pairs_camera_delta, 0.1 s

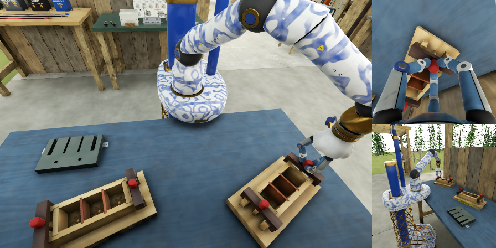R 396 127 536, -6 68 73, 56 63 -54, 15, tips 0 -16 145, 13 7 144, -14 8 145. Base. Camera 570, 4 -69 -72

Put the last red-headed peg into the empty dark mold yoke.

position x=+0 y=+1 z=+1 grip=-15 thumb thumb_x=+0 thumb_y=+6 thumb_z=-3 index index_x=-8 index_y=-3 index_z=-4 middle middle_x=+9 middle_y=-4 middle_z=-5 | base forward=+0 left=+0 turn_left=+0.0
